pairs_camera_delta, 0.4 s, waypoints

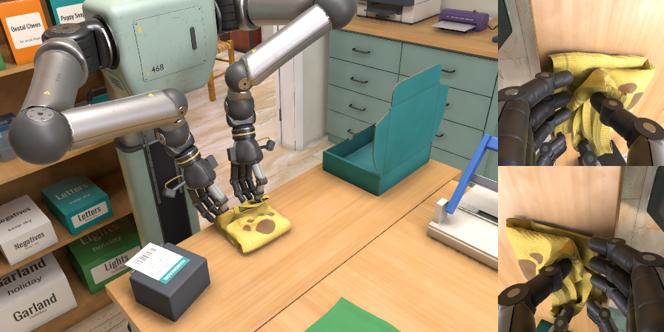R -73 113 1083, 44 84 32, -57 -1 82, 17, tips 0 -18 145, 23 17 147, 0 17 147, -23 17 146. L 10 75 1130, 15 98 14, 57 3 -82, 19, tips 0 19 145, 23 -18 147, 0 -17 147, -23 -18 147. Base. Camera 706, -7 -85 -52

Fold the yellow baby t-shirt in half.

R: position x=+2 y=-7 z=-8 rotation rx=+4.0 ry=-2.5 rz=+4.2 grip=+8 thumb thumb_x=+0 thumb_y=-4 thumb_z=+0 index index_x=+0 index_y=+4 index_z=+0 middle middle_x=+0 middle_y=+4 middle_z=+0 ring ring_x=+0 ring_y=+4 ring_z=+0 | L: position x=+2 y=-8 z=-7 rotation rx=+5.1 ry=-2.3 rz=+2.9 grip=+7 thumb thumb_x=+0 thumb_y=+4 thumb_z=+0 index index_x=+0 index_y=-3 index_z=+0 middle middle_x=+0 middle_y=-3 middle_z=+0 ring ring_x=+0 ring_y=-3 ring_z=+0 | base forward=+0 left=+0 turn_left=+0.0
